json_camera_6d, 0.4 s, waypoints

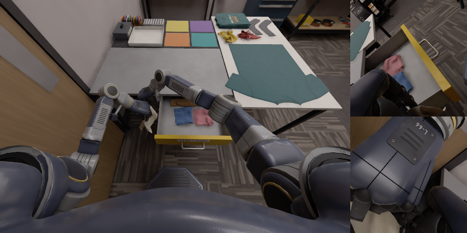R -166 -69 727, -1 50 87, -100 -1 0, 0, tips 16 41 124, 24 51 126, 5 39 121, -10 43 56, -22 41 51. L -166 14 680, 0 50 87, -100 -1 0, 0, tips 13 -36 124, 21 -51 125, 2 -50 125, -10 -43 55, -22 -42 51. Base. Head 0 60. Camera 1430, 0 -50 -87
{"right": {"position": [-0.166, -0.069, 0.727], "rotation": [-0.006, 0.867, -0.498, -1.000, -0.008, -0.002], "gripper": 0.000, "thumb": [0.016, 0.041, 0.124], "index": [0.024, 0.051, 0.126], "middle": [0.005, 0.039, 0.121], "ring": [-0.010, 0.043, 0.056], "little": [-0.022, 0.041, 0.051]}, "left": {"position": [-0.166, 0.014, 0.680], "rotation": [-0.008, 0.867, -0.498, -1.000, -0.008, 0.001], "gripper": 0.000, "thumb": [0.013, -0.036, 0.124], "index": [0.021, -0.051, 0.125], "middle": [0.002, -0.050, 0.125], "ring": [-0.010, -0.043, 0.055], "little": [-0.022, -0.042, 0.051]}, "base": [0.000, 0.000, 0.000], "head": [0.002, 1.048]}

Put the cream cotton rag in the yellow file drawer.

{"right": {"position": [-0.165, -0.052, 0.752], "rotation": [-0.006, 0.866, -0.499, -1.000, -0.020, -0.023], "gripper": 0.000, "thumb": [0.018, 0.066, 0.112], "index": [0.019, 0.034, 0.119], "middle": [0.005, 0.036, 0.118], "ring": [-0.010, 0.044, 0.056], "little": [-0.021, 0.041, 0.051]}, "left": {"position": [-0.164, 0.031, 0.705], "rotation": [-0.007, 0.866, -0.499, -1.000, -0.020, -0.020], "gripper": 0.000, "thumb": [0.018, -0.062, 0.113], "index": [0.020, -0.037, 0.119], "middle": [0.005, -0.039, 0.119], "ring": [-0.010, -0.043, 0.056], "little": [-0.022, -0.042, 0.051]}, "base": [0.000, 0.000, 0.000], "head": [0.004, 1.047]}
